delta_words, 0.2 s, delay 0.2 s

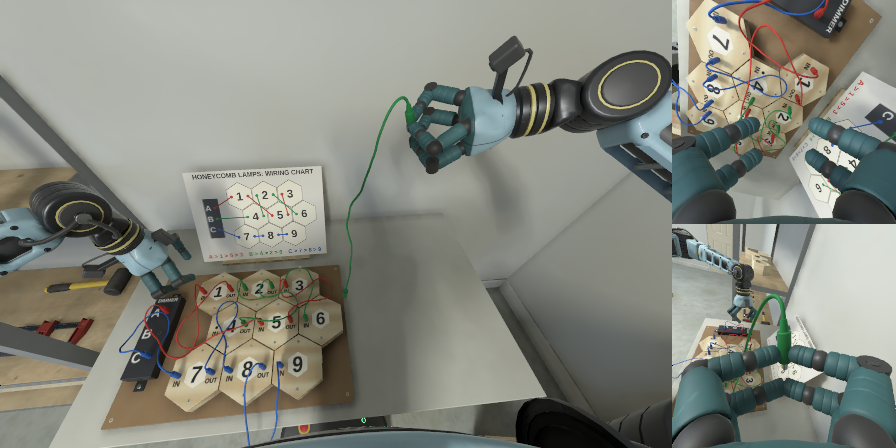R 99 160 324, -93 31 22, 12 -30 94, 5, tips 18 -10 107, 19 11 107, -19 5 107, -19 -5 107. L -333 437 248, 17 98 9, -51 1 86, 44, tips 19 30 116, 19 -30 116, -19 -30 116, -19 30 116. Base. Head -5 48. Camera 672, 0 74 67, 100 0 0

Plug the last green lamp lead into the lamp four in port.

R left 35 up 61 near 12 tipaway 0 close 5t500506496i500489492m500490492r500510492 L right 92 up 9 away 14 cw 7 tipright 1 close 8t500498496i500501496m500502496r500499496 B500500500
